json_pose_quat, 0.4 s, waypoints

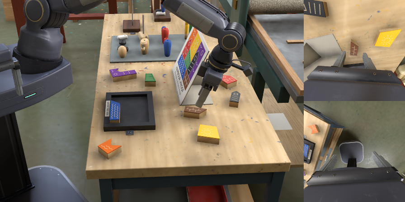R 367 -85 228, 0 0 -100, 0 -100 0, 110. L 495 479 71, -25 -21 -95, 62 -78 1, 53. Base. Camera 1234 -276 743, -67 51 -55, 61 79 0
{"right": {"position": [0.367, -0.085, 0.228], "rotation": [0.001, 1.000, 0.000, -0.001], "gripper": 0.110}, "left": {"position": [0.495, 0.479, 0.071], "rotation": [0.056, 0.932, 0.325, -0.154], "gripper": 0.053}, "base": [0.000, 0.000, 0.000]}

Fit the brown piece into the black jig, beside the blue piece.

{"right": {"position": [0.368, -0.085, 0.228], "rotation": [0.000, 1.000, 0.000, -0.001]}, "left": {"position": [0.482, 0.469, 0.027], "rotation": [0.057, 0.932, 0.324, -0.154]}}
